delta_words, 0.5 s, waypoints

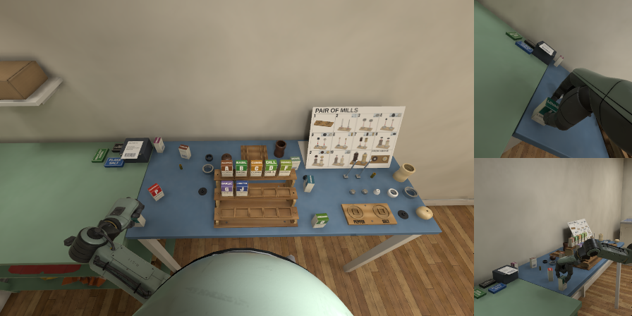R -404 768 340, 0 98 19, 3 -19 98, 15, tips 20 32 148, 20 80 150, 8 52 89, -13 48 79. Base. Head 5 50. Camera 837, 0 77 64, 100 0 0

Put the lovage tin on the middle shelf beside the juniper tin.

R right 1 down 2 tipaway 0 close 15t503534488i505468487m500500493r500500494 B500500500
